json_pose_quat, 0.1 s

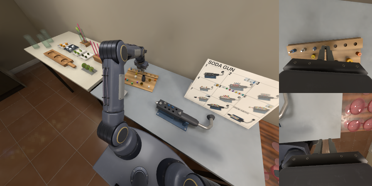R 267 -420 182, 0 0 -100, -1 -100 0, 20. L 608 371 49, 29 0 -96, 0 -100 0, 6. Base. Head 33 54. Camera 34 39 620, 49 31 -81, 54 -84 0
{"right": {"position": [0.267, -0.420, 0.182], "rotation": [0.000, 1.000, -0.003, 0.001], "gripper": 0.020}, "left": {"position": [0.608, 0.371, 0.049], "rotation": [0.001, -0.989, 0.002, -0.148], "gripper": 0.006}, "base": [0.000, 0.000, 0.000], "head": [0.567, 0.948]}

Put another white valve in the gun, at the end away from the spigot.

{"left": {"position": [0.607, 0.371, 0.057], "gripper": 0.000}}
